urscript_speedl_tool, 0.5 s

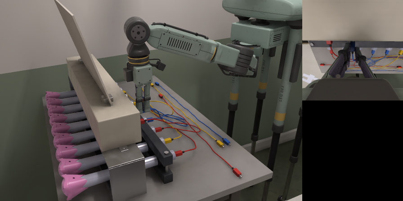R -47 419 796, 0 100 0, -39 0 92, 12. Base. Camera 600, -2 45 89, 100 4 0

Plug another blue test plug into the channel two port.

speedl(in_tool([0.004, -0.001, 0.000, 0.00, 0.00, 0.00]), a=5)
rq_move(255)
set_base([0.000, 0.000, 0.000])
